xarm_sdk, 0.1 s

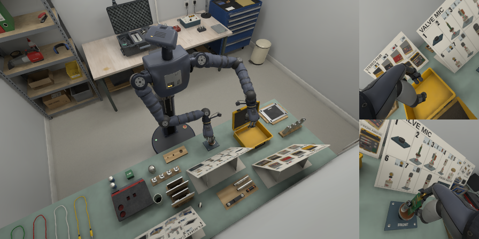R 470 129 900, 16 7 -98, 91 -40 12, 9, tips 14 37 122, 24 59 125, 7 63 125, -10 43 56, -22 42 51. L 540 400 1014, 0 0 -100, -98 19 0, 30, tips 15 -24 124, 23 -69 125, 6 -69 125, -10 -40 66, -21 -39 60. Base. Camera 972 -372 2153, -51 24 -82, 46 89 -3
right.set_servo_cartesian([469.8, 129.0, 900.4, 173.1, -7.3, 67.0])
right.set_gripper_position(77)
right.move_thumb(14.4, 37.3, 122.4)
right.move_index(24.1, 58.9, 124.5)
right.move_middle(7.0, 63.0, 125.0)
right.move_ring(-9.7, 43.2, 55.6)
right.move_little(-22.0, 41.5, 50.9)
left.set_servo_cartesian([539.6, 399.9, 1013.9, -180.0, 0.1, -100.8])
left.set_gripper_position(263)
left.move_thumb(15.3, -24.1, 123.9)
left.move_index(23.3, -68.9, 125.2)
left.move_middle(6.3, -68.8, 124.8)
left.move_ring(-9.7, -40.5, 66.1)
left.move_little(-21.0, -38.7, 59.8)
base.move(0.0, 0.0, 0.0)

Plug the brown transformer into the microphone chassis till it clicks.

right.set_servo_cartesian([469.9, 129.0, 890.3, 173.2, -7.1, 66.9])
right.set_gripper_position(0)
right.move_thumb(19.9, 60.1, 112.4)
right.move_index(20.5, 45.1, 118.7)
right.move_middle(6.4, 49.7, 119.0)
right.move_ring(-9.8, 43.5, 55.4)
right.move_little(-21.6, 41.5, 50.9)
left.set_servo_cartesian([539.9, 400.0, 1013.5, -180.0, 0.1, -100.8])
left.set_gripper_position(268)
left.move_thumb(15.5, -24.1, 123.9)
left.move_middle(5.9, -68.7, 124.7)
left.move_ring(-9.8, -40.5, 66.1)
left.move_little(-21.2, -39.2, 59.5)
